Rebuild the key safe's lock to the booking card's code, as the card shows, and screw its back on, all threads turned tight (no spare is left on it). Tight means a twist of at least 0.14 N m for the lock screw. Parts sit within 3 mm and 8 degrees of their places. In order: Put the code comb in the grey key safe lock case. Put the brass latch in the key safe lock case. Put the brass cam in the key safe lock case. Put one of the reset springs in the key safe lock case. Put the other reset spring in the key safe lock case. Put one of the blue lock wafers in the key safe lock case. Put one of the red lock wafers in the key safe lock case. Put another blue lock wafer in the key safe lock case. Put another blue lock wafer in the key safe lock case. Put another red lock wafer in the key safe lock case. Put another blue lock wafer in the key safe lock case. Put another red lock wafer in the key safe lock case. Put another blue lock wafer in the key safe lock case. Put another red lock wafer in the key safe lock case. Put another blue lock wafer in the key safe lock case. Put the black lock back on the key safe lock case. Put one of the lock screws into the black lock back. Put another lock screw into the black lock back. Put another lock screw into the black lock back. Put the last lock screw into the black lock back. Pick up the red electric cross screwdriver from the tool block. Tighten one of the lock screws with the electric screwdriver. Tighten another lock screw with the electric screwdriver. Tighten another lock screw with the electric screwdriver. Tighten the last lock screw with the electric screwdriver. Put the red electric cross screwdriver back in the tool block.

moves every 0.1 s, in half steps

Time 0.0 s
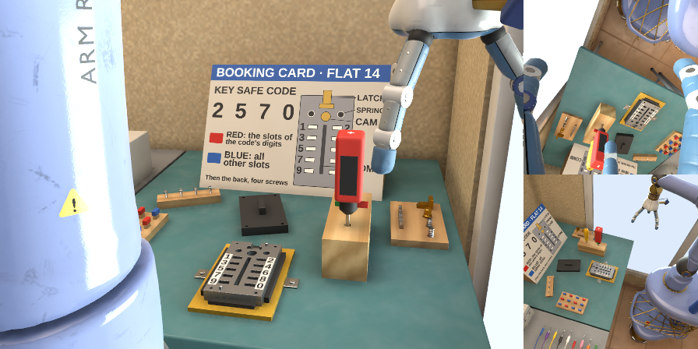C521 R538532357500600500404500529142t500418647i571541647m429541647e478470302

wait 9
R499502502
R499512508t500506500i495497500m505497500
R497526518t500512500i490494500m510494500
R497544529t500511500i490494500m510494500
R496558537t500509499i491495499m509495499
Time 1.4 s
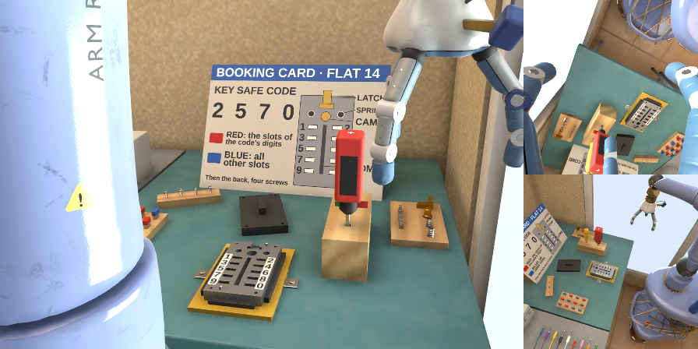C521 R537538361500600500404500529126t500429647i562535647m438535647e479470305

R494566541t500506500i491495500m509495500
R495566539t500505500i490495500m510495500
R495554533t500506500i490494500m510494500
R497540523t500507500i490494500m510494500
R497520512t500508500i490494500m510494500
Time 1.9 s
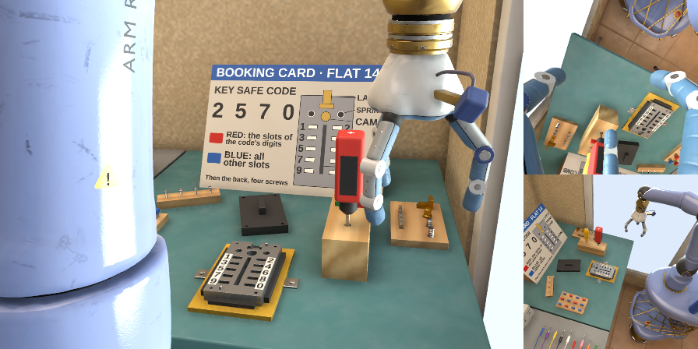C521 R536553370500600500404500529098t500439647i548528647m452528647e481471314

R498508504t500508500i490494500m510494500
Rt500508500i490494500m510494500
Rt500508500i490494500m510494500
Rt500509500i489494500m511494500
R500494500t500510500i489494500m511494500
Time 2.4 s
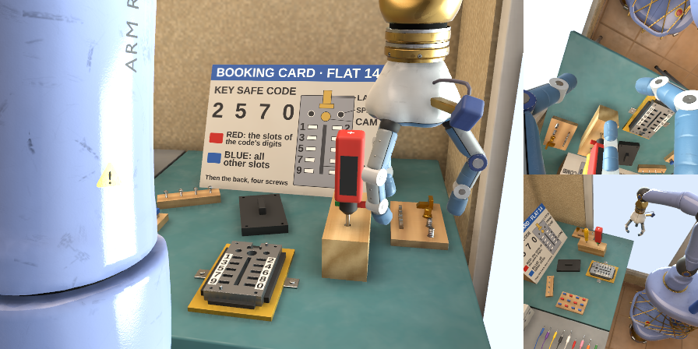C521 R536554370500600500404500529067t500451647i533519647m467519647e481471314

R500482500t500512500i489494500m511494500e500484500
R500470500t500512500i489494500m511494500e499468502
R501460498t500512500i490494500m510494500e501458503
R501450498t500513500i495497500m505497500e501456498
R500446500t500513500i496498500m504498500e501456498
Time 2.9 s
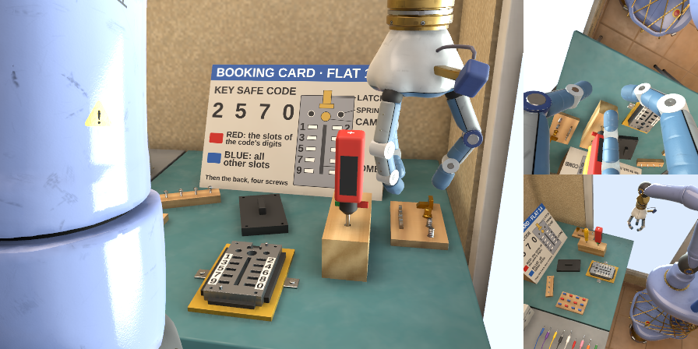C521 R536545370500600500404500529033t500470647i518511647m482511647e481463314

R500452500t500507500i498499499m502499499e500458500
R500458500t500505498i490494496m510494496e500458500
R500458500t500511494i482489490m518489490e502458501
R500456500t500502500i501500500m499500500e500458500
R500456500t500501501i501501501m499501501e500458500
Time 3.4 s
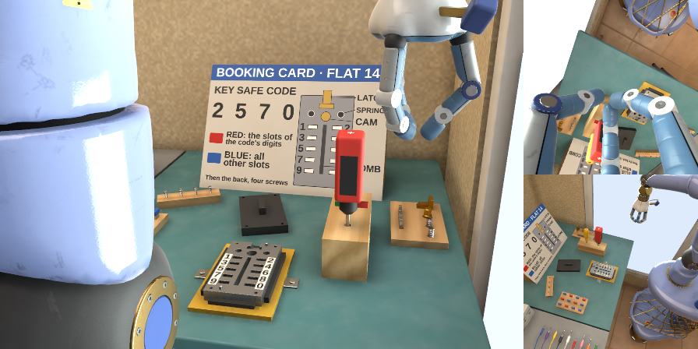C521 R536533370500600500404500529005t500484643i507503642m493503642e481452313

R500458500t500505499i496499498m504499498e500458500
R502462501t500500502i506504503m494504503e501458503
R500458500t500498502e499458502
R500456500t500496502e500458500
R500458500e500458500
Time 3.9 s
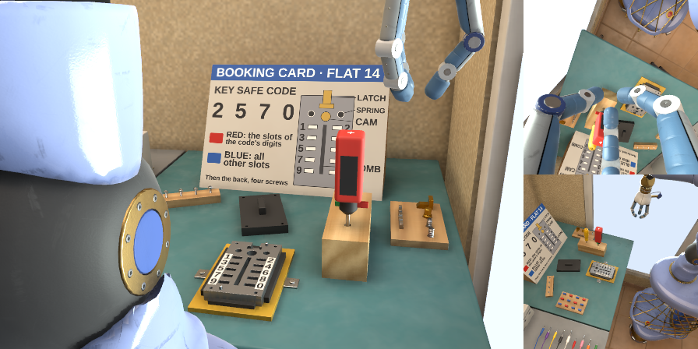C521 R536523370500600500404500529018t500482647i514509646m486509646e481441313

R500460500e500458500
R500460500e500458500
R500464500e501458503
R500476500e500464504
R500490500
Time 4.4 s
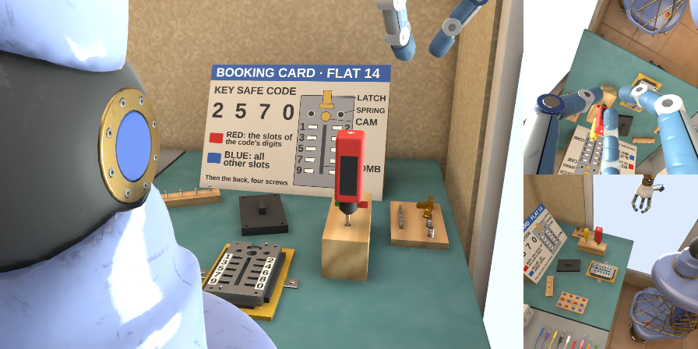C521 R536513370500600500404500529022t500481646i517510647m483510647e481430314

hold
hold
hold
hold
hold
B504500501
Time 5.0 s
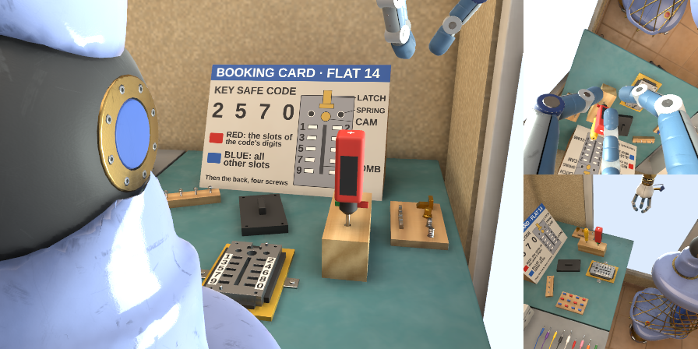C521 R536512370500600500404500529022t500481646i517510647m483510647e481430314

B512499503
B521499505
B529499506
B535499508
B540498509
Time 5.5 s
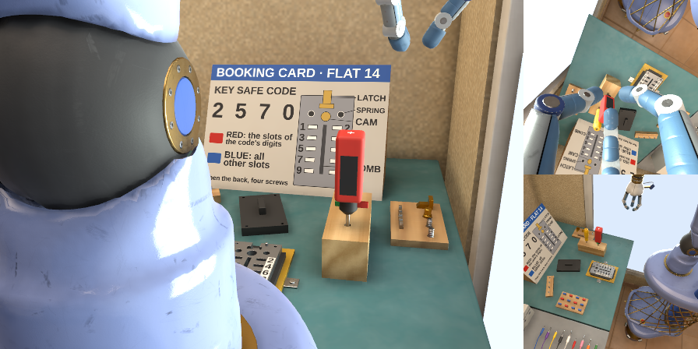C521 R538512385500600500404500527022t500481646i517510647m483510647e484430326

B542498510
B543498510
B540499509
B536499508
B530499507
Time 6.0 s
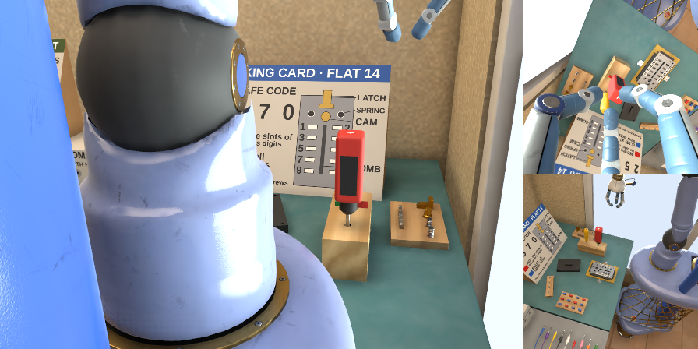C521 R542512407500600500403500524022t500481646i517510647m483510647e490430346

B522499505
B512499503
hold
hold
hold
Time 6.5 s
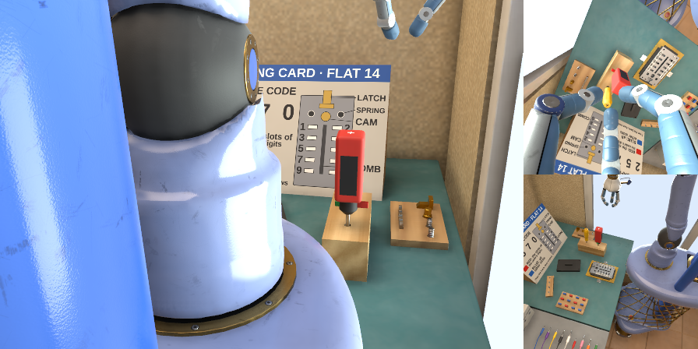C521 R543512412500600500403500523022t500481646i517510647m483510647e491430352

hold
hold
hold
R503514510
R508532523
R514552536
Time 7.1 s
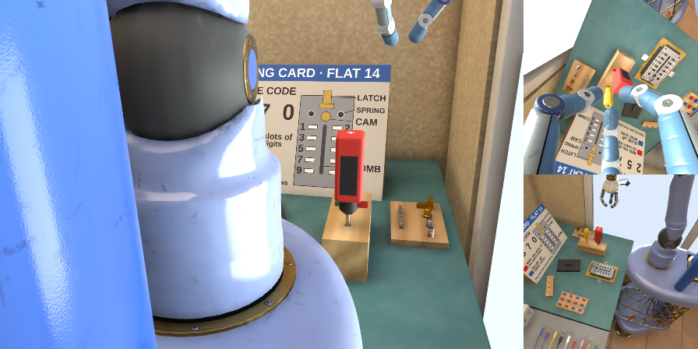C521 R543516414500600500403500523022t500481646i517510647m483510647e492430355

R517566544
R518576551
R521582556
R521584556
R521586556
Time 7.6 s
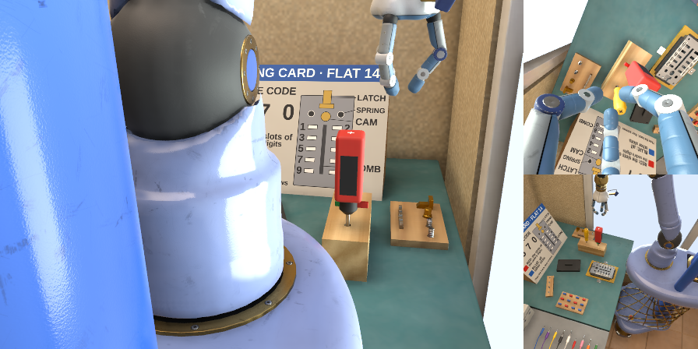C521 R548533426500600499403500523022t500481646i517510647m483510647e497438375

R521586556
R522586558
R521586556
R519586553e526562564
R518588551e523566561
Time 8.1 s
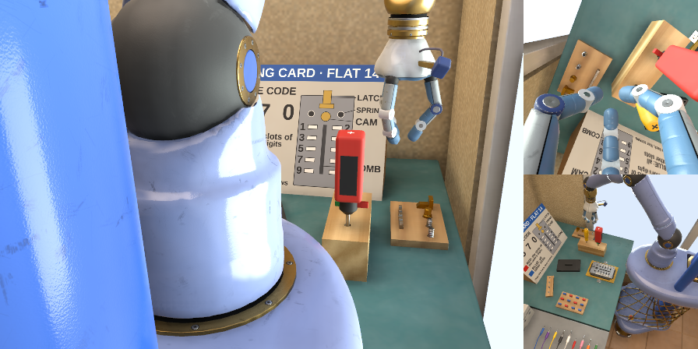C521 R553556440500600499403500523022t500481646i517510647m483510647e505453394

R518590551
R517592548
R518590546
R515588543
R515584538
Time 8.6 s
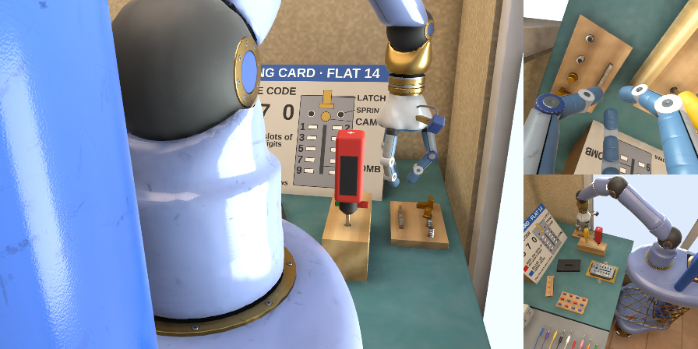C521 R558582454500600499403500523022t500481646i517510647m483510647e513472407

R510570528
R506552517
R503534508
R501522503
R501510503
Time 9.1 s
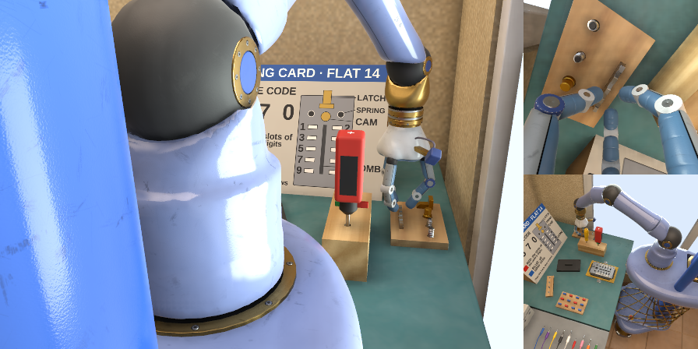C521 R560595459500600500403500523022t500481646i517510647m483510647e516483411

R500504500
hold
hold
R499508502
R501516503500498500500
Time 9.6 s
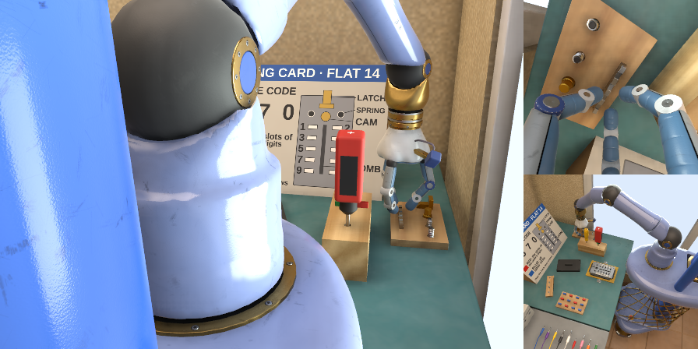C521 R560596459500600500403500523022t500481646i517510647m483510647e516484411

R502520501
R500520500
R500516500
R500510500
hold
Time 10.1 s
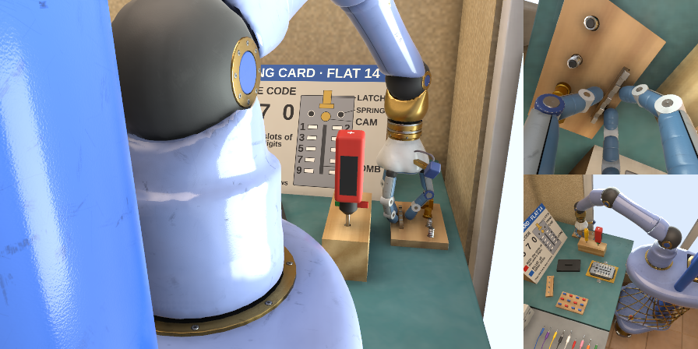C521 R560601459500600500403500522022t500481646i517510647m484510647e517487412

Rt500502500i497498500m503498500
Rt500505500i495497500m505497500
hold
Rt500505500i495497500m505497500
Rt500505500i495497500m505497500
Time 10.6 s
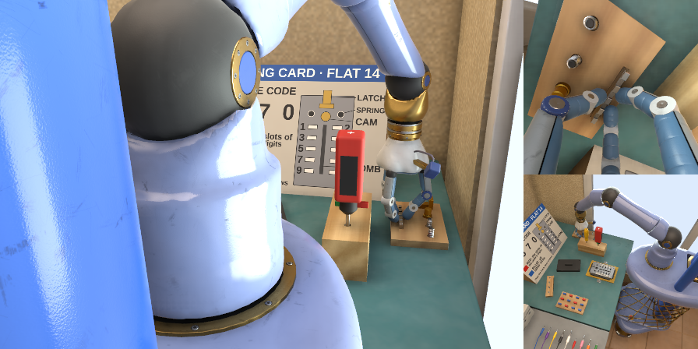C521 R560601459500600500403500522012t500486647i512507647m488507647e517487412

Rt500501500i495497500m505497500
Rt500499500i495497500m505497500
Ri494496499m506496499
Rt500503499i498498499m502498499
Rt500509497i493495495m507495495
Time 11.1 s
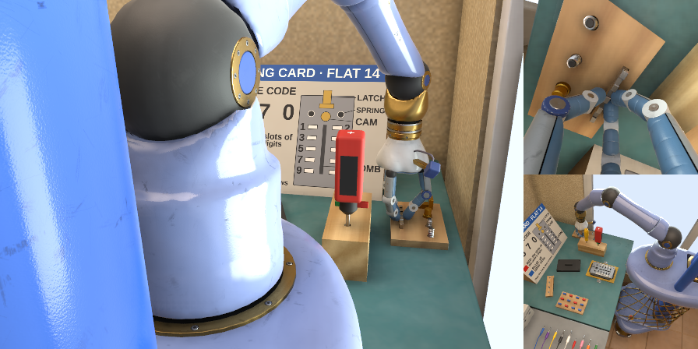C521 R560601459500600500403500522005t500485647i507505648m493504648e517487412

Rt500513494i487492491m513492491
Rt500515492i484490488m516490488
hold
Rt500514493
hold
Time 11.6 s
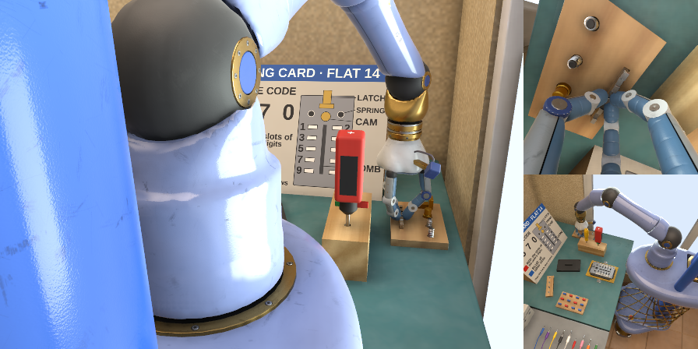C521 R560601459500600500403500522002t500488647i506504646m494504646e517487412

hold
R500492500e493496501
R500482500
R498466499
R494450498
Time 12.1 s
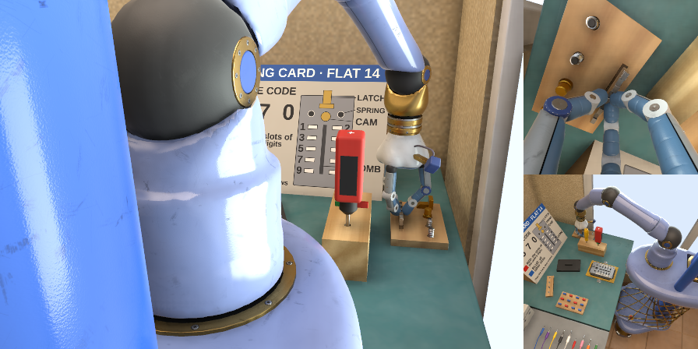C521 R560597459500600500403500522002t500487647i506504646m494504646e516485411

R487428495
R481408492
R478394491
R476390490e464428470
R471388491e462432467
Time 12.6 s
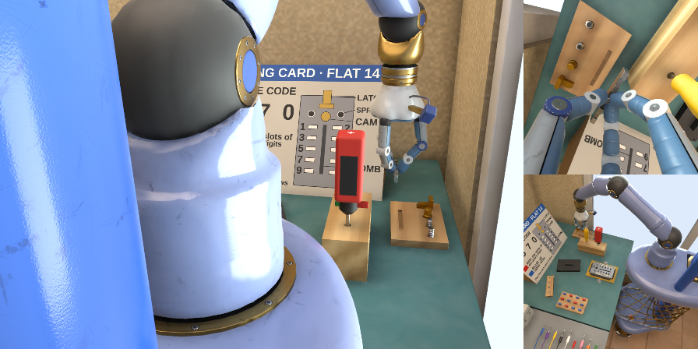C521 R555574457500600501403500522002t500487647i506504646m494504646e509467405

R465390490e461436463
R450400484e456436459
R435412480e451438456
R412440477e446444458
R398470474e443454460
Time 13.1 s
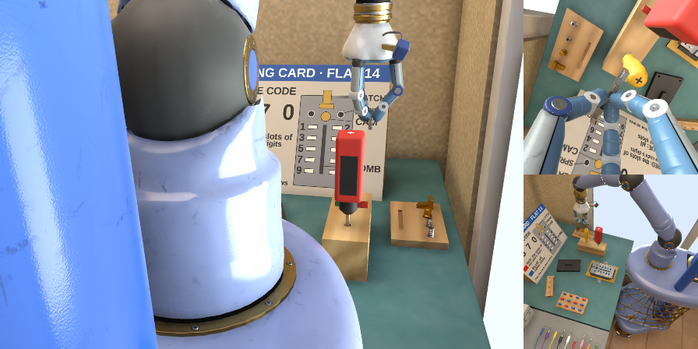C521 R540550453500600501403500522002t500487647i506504646m494504646e497450394

R393502472
R394524470
R397540467
R405550463
R411558458
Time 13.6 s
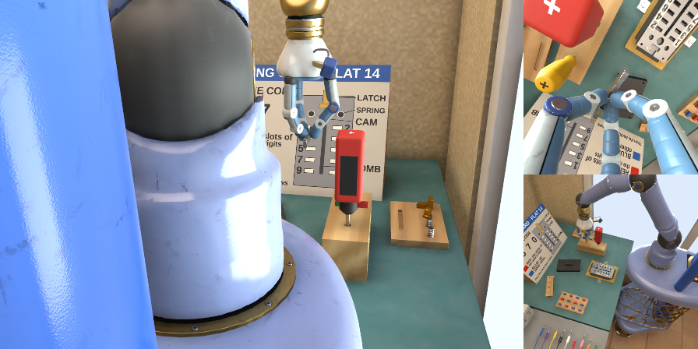C521 R513557444500600500403500522002t500487647i506504646m494504646e485444387

R418564452
R427568447
R433570441
R444570432e480508511
R452570427e485510516
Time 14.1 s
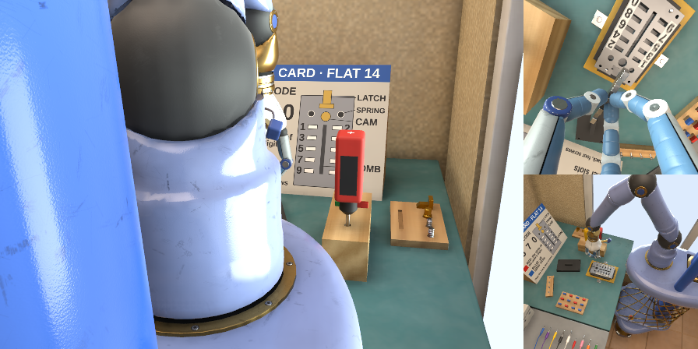C521 R494575430500600500403500522002t500487647i506504646m494504646e478445388

R461570426
R468566429
R479558444
R489548463
R496536483499502502500
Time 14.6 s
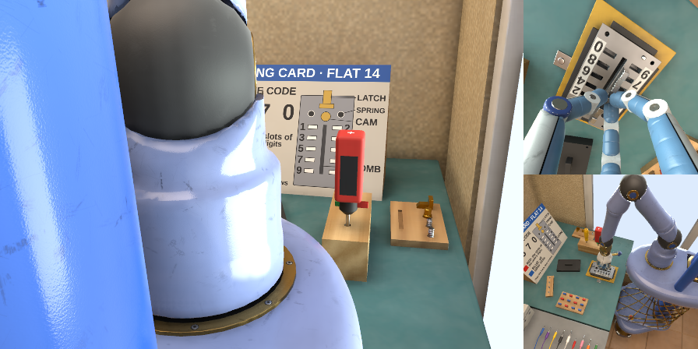C521 R486592414500600500403500522002t500487647i506504646m494504646e481450395

R498524495
hold
R500502500
hold
hold
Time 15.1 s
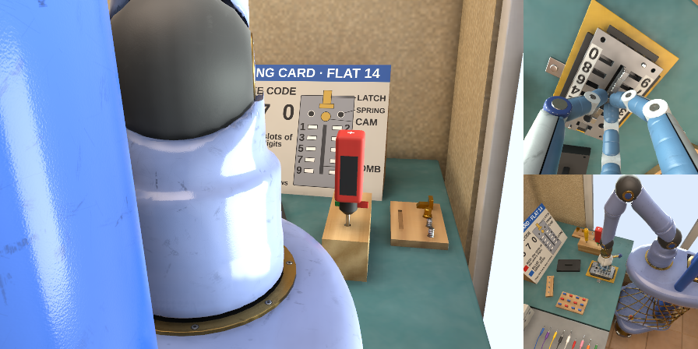C521 R486595413500600500403500523002t500487647i506504646m494504646e483453398

R500502500496500498500
R501506503491498494500
R500506504491498494500
R499504502495500496500
R500504500
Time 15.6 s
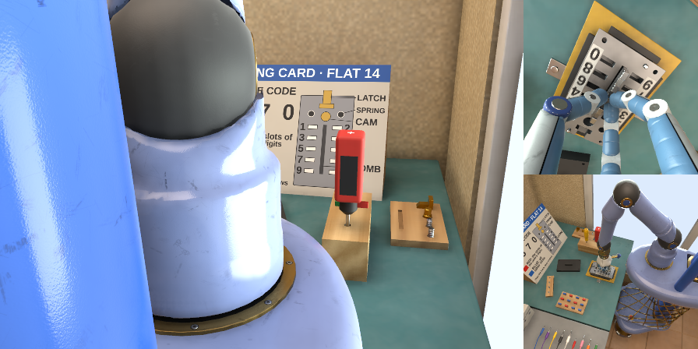C521 R486596414503600495403504522002t500487647i506504646m494504646e477455399

R500506500
hold
R501502503
R501500503503500499500
R500502500507500499500
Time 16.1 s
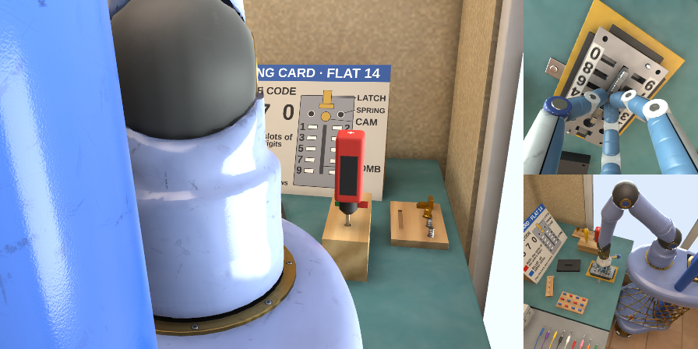C521 R486597414503600495403504522002t500487647i506504646m494504646e476456400

R499502497507500499500
R499502497507500499500
R501500498
hold
hold
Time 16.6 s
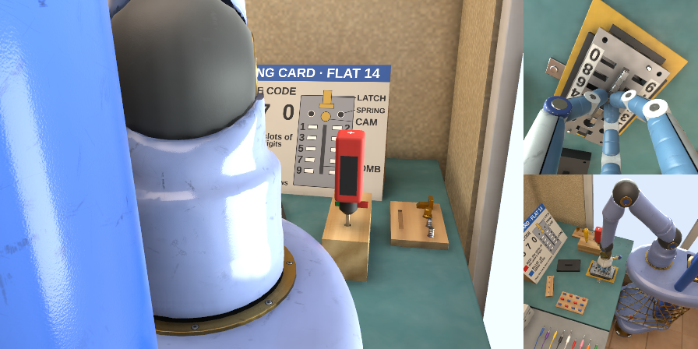C521 R486598414504600500403504523002t500487647i506504646m494504646e478455400

hold
R500500500t500507496i492495495m508495495
Rt500501500i499500500m501500500
Rt500499500i501500500m499500500
Rt500499500i501501500m499501500
